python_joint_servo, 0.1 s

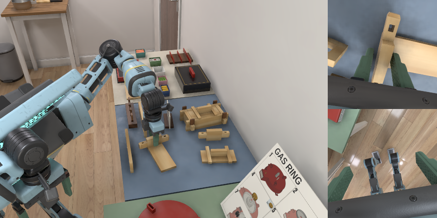R joints 160 23 -80 97 -57 106 -98, 427 -68 230, 0 0 -100, 0 -100 0, 110. L joints 54 118 -18 126 112 -75 84, 366 452 35, 0 0 -100, 86 -51 0, 31. Torso joints 227. Base. Camera 930 -270 878, -46 65 -60, 82 58 0
right.servo_j([2.788, 0.394, -1.400, 1.699, -0.986, 1.854, -1.705])
right.gripper.move(0.110)
left.servo_j([0.942, 2.056, -0.316, 2.195, 1.959, -1.306, 1.466])
left.gripper.move(0.031)
torso.move(0.227)
base.move(0.000, 0.000, 0.000)

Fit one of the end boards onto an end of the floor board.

left.gripper.move(0.036)
